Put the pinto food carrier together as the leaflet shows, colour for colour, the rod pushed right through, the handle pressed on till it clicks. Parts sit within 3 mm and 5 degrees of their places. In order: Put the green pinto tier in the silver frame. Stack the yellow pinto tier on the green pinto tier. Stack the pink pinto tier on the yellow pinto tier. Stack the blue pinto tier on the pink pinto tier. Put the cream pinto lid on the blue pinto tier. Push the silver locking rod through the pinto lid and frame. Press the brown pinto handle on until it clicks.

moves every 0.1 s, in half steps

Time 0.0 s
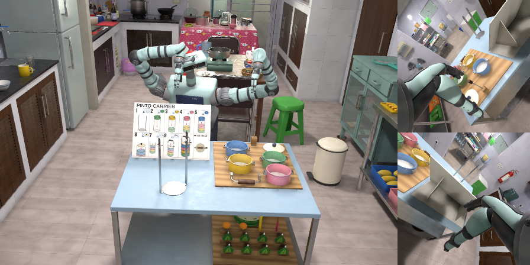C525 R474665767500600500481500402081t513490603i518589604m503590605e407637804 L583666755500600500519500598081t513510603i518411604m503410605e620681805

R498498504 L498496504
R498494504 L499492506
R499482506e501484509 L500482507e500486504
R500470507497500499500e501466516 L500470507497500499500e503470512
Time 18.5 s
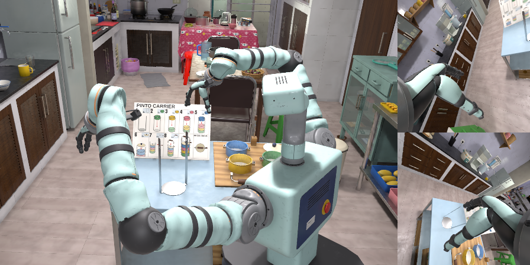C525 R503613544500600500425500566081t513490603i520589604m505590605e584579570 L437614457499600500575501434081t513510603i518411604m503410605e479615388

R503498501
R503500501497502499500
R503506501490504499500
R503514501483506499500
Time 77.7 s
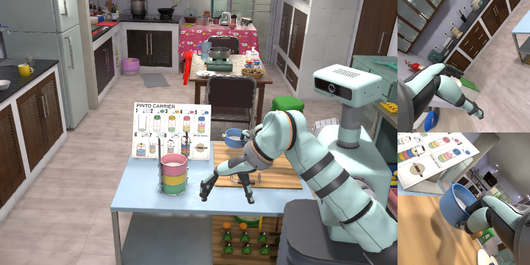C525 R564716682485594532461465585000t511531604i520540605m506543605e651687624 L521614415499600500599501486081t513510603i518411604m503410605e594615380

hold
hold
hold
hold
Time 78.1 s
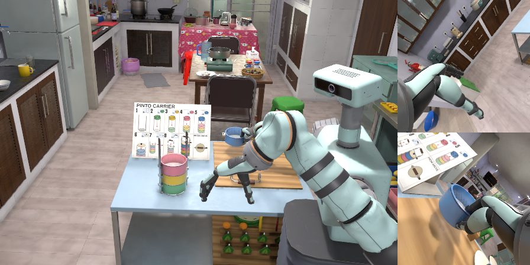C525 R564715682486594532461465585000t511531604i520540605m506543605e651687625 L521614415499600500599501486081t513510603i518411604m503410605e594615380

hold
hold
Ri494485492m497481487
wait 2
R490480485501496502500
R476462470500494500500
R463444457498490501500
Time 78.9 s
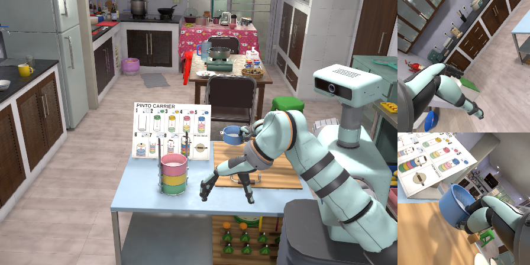C525 R560710678484594531458465584000t511531604i520540605m506543605e649687625 L521614415499600500599501486081t513510603i518411604m503410605e594615380

R451430446498486501500
R446424442500486500500e460482523
R446424442500486500500e452478526
R446422442498486501500
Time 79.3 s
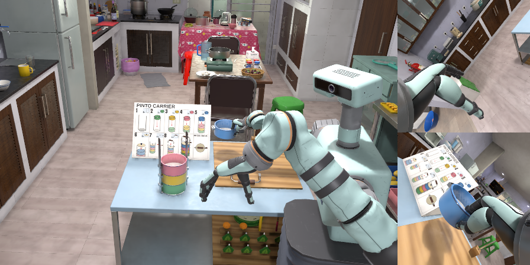C525 R548694665481594528450466579000t511531604i520540605m506543605e641684630 L521614415499600500599500486081t513510603i518411604m503410605e594615380

R446422442498486501500
R446424442498484501500t508535479
R447424439497484499500
R448422441497486499500
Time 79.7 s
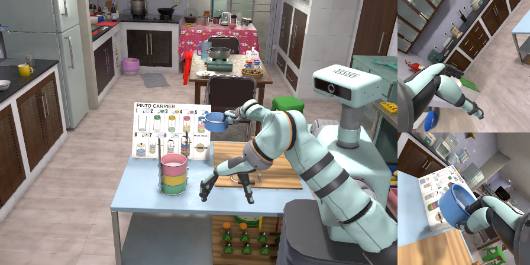C525 R537681654479594525442467575000t512531604i521540605m506543605e627679634 L521614415499600500599501486081t513510603i518411604m503410605e594615380

R446424442498486501500
R445426440498484501500
R444428439498484501500
R443434437498484501500
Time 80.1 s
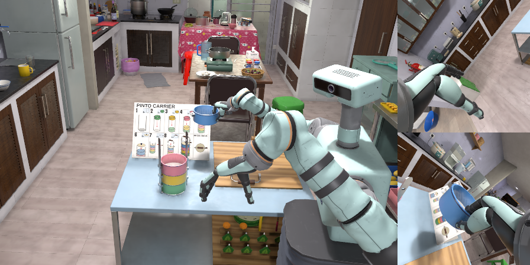C525 R523663639477595521433469567000t512531604i521540605m506543605e610670636 L521614415499600500599501486081t513510603i518411604m503410605e594615380

R440444434497484502500
R437464431497482502500
R437484431498482501500t508535478m497480486
R439494435499484503500
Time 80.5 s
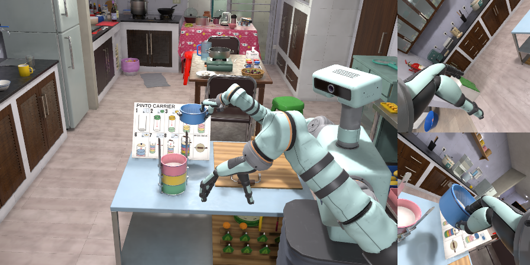C525 R508657624475595517425470559000t512531604i521540605m506543605e593665633 L521614415499600500599501486081t513510603i518411604m503410605e594615380

R442498435498484504500
R443498437497484502500
R444498439497484502500
R449502443498484501500
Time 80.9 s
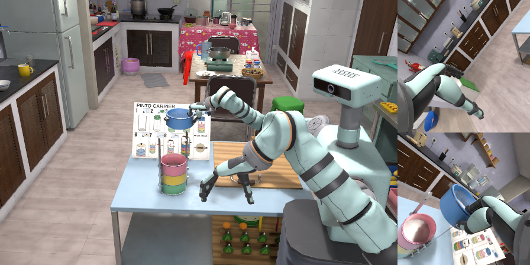C525 R495658611473595512419470551000t512531604i521541605m506543605e581665625 L521614415499600500599501486081t513510603i518411604m503410605e594615380

R456508450498486501500
R472522468
R489534486499496503500
R501524497
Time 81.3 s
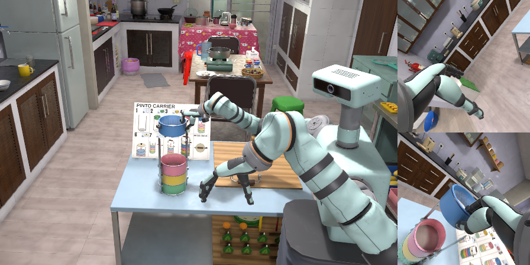C525 R490663605472595511416470546000t512531604i521541605m506543605e576667621 L521614415499600500599500486081t513510603i518411604m503410605e594615380

hold
R503498501
hold
hold
hold
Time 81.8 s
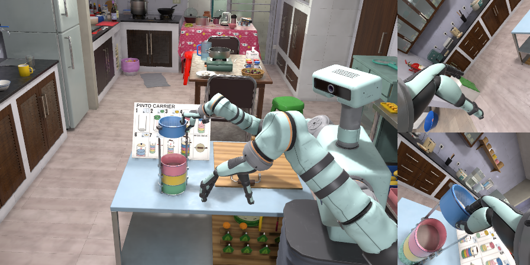C525 R490664605472595510416470546000t512531604i521541605m506543605e577668621 L521614415499600500599501486081t513510603i518411604m503410605e594615380

hold
hold
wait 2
R504496502
hold
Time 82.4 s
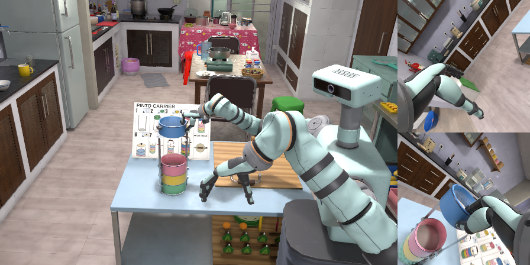C525 R490664605472595510416470546000t512531604i521541605m506543605e577668621 L521614415499600500599501486081t513510603i518411604m503410605e594615380

hold
hold
R504508502499508498500
R504520502499514498500
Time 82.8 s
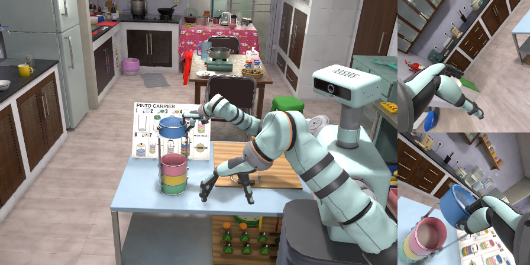C525 R490665605473596511418471550000t512531604i521541605m506543605e577669621 L521614415499600500599501486081t513510603i518411604m503410605e594615380

R503534501499510498500t509535478i494485492m497480485
R503540501
R503524501
R506506501
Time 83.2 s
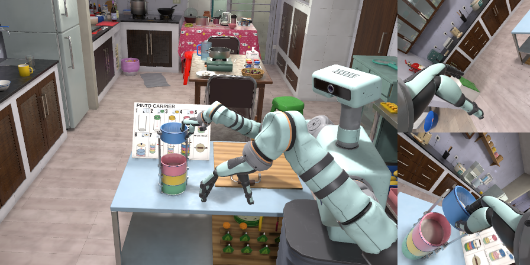C525 R490672605474596511419472552000t514532604i520542605m506542605e578672620 L521614415499600500599500486081t513510603i518411604m503410605e594615380

hold
hold
R502496499
hold
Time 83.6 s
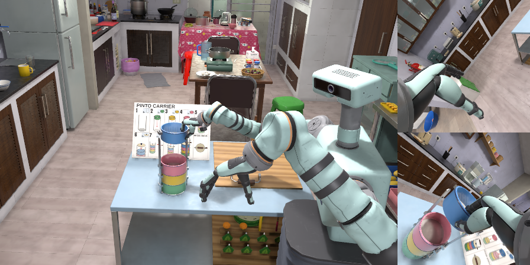C525 R490672605474596511419472552000t514532604i520542605m506542604e578672620 L521614415499600500599501486081t513510603i518411604m503410605e594615380

hold
hold
R503494501502492499500
R501494502503484498500t506535479m497481487
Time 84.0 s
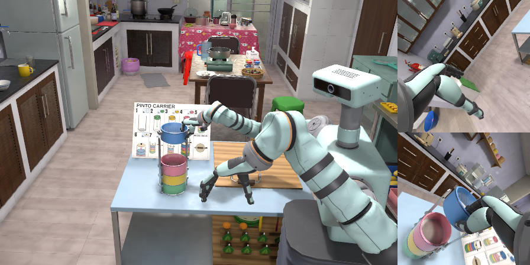C525 R490672605475596511417473549000t515532604i521542605m506542604e579672620 L521614415499600500599501486081t513510603i518411604m503410605e594615380

R502496503503480498500
R504496502503480498500
hold
hold
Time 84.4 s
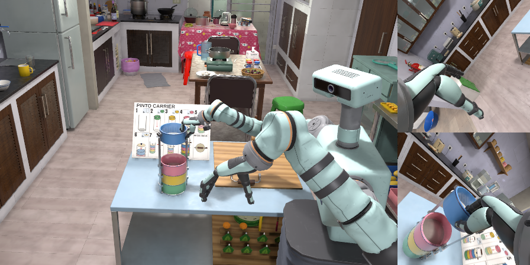C525 R490672605475596510412473539000t514532604i520542605m506542605e580671622 L521614415499600500599501486081t513510603i518411604m503410605e594615380

hold
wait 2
R503500501500496500500
R503506501499494498500
R503512501
